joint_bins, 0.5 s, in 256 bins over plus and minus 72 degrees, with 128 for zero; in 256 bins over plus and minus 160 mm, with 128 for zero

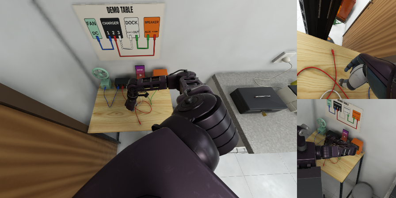R joints 35 50 -63 104 -110 70 114, 377 -173 937, 15 -28 -95, -31 90 -31, 13, tips 13 22 104, 13 58 105, 5 36 62, -8 34 56, -18 33 50. Torso joints 857. Base. Head -42 60. Camera 100 -48 1561, 37 -33 -87, -67 -74 0

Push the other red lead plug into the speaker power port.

123 126 127 107 165 124 144 40 128 128 128 128 128 128 128 128 128 128 128 128 128 128 128 127 128 128 128 128 128
